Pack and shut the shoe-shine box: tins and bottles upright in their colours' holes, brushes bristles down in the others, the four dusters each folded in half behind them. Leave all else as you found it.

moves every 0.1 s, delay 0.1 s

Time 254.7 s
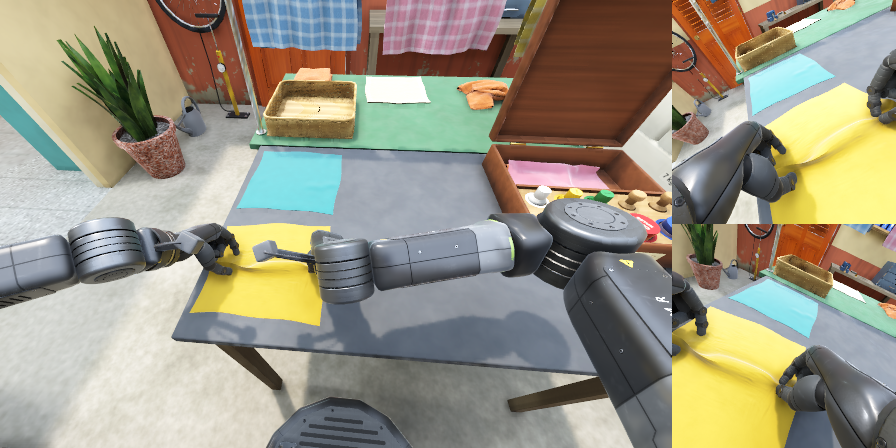C550 R486617319472596502508500600000t516548623i516562624m507545562r490543556l478542551e577570299 L443617323527596496492498400013t516469623i515424625m507457574r490459565l479461559e365553255 E505542

R501500500 Lt501489497i501515497m500500497r500500497
Lt500493498i501511497m500500497r500500497l501499498
Lt500495499i501507498m500500497l501499498
Lt500493498i501510497m500500497r500500497l500500498
Lt500492498m500500497l500500498
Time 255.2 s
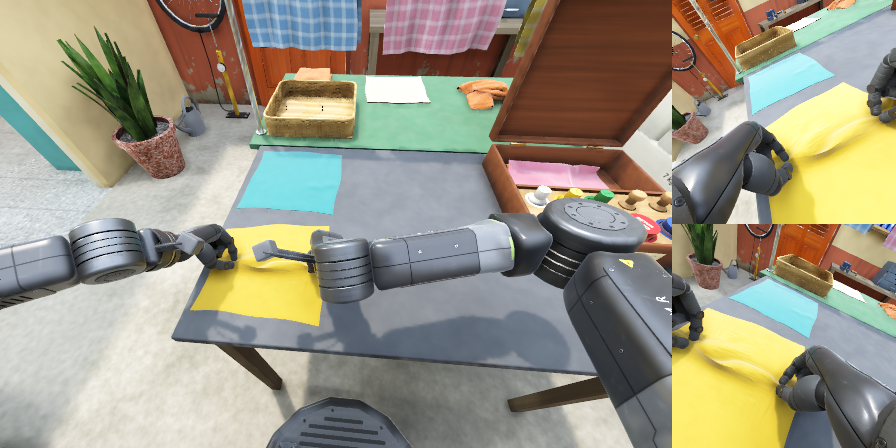C550 R486617319472596502508500600000t516548623i516562624m507545562r490543556l478542551e577570299 L443618323527596495492498400000t517456621i517438623m507457568r490459561l479460555e365553255 E505542

Lm500500497r500499497l500500498
Lt500492497i501510497m500500497l500499498
L500501499t500491497i501511497m500499498r500499498
R501499500 L500500499r500499498l500499499
R501497500 L500498499m500499499l500499499
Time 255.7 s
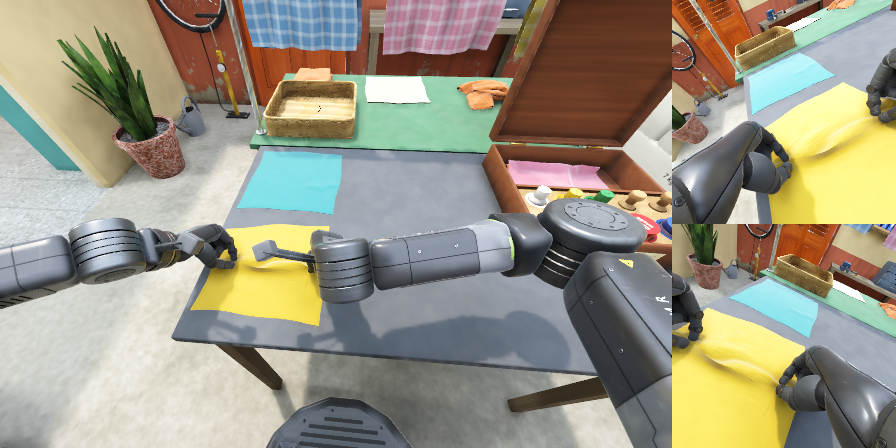C550 R486617319472596502508500600000t516548623i516562624m507545562r490543556l478542551e577570299 L443618323527596495492498400000t516455621i516438623m507457564r490459557l478459552e365553255 E505542

R501495500 L500496499t501490496i502512496m500499499r500499499
R501493500 L501493500
R501490499 L501490500
R501488499i502483494 L502487499501500500500t500494498i501507499r499499500
R501486500 L502485499t499499500i500501500
